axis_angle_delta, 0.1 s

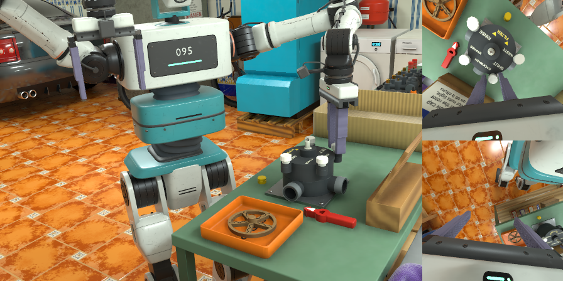R 290 -235 308, 0 0 -100, 0 100 0, 128. L 478 267 114, 0 0 -100, -96 28 0, 35. Camera 1325 -416 528, -87 35 -34, 40 91 -7

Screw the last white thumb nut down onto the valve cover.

right rotation: 0.16 0.15 -0.97 0.1
left position: 0.0 0.1 0.0; rotation: -0.03 0.00 1.00 11.4; gripper: 0.0
